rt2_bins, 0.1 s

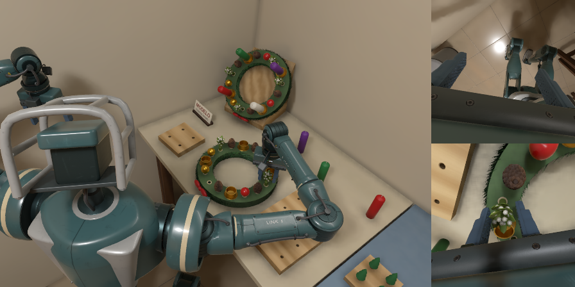R 406 -394 870, -1 -1 -100, 8 100 -1, 39. L 302 286 1084, 0 0 -100, 0 -100 0, 110. Base. Camera -351 -334 1716, 72 12 -68, 19 -98 2

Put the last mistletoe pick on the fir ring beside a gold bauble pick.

0 128 128 132 128 128 128 148 128 128 128 128 128 128 0 128 128 128
